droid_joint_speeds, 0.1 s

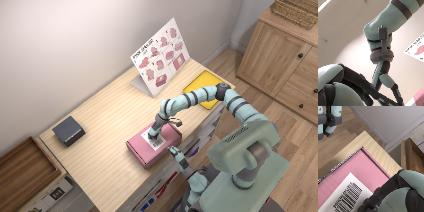R joints 75 41 -59 102 104 -71 8, 463 10 95, 1 0 -100, 12 99 1, 0, tips 10 37 103, 18 38 104, 4 42 104. L joints 4 11 -64 137 -55 -75 74, 347 15 129, 84 -7 -54, -54 4 -84, 18, tips 13 -24 104, 18 -54 105, 3 -55 105. Torso joints 212. Base. Camera 102 321 1131, 39 -37 -84, -71 -71 -2

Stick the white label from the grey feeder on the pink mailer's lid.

[0.11, 0.08, 0.02, 0.14, 0.08, -0.06, 0.16, 1.00, -0.001, 0.012, -0.006, 0.000, 0.000, 0.000, -0.003, -0.011, -0.010, -0.01, 0.00, -0.02, 0.01, -0.02, -0.01, 0.00, 0.78, 0.000, 0.000, 0.000, 0.000, 0.000, 0.000, 0.000, 0.000, 0.000, 0.000, 0.000, 0.000, 0.00]
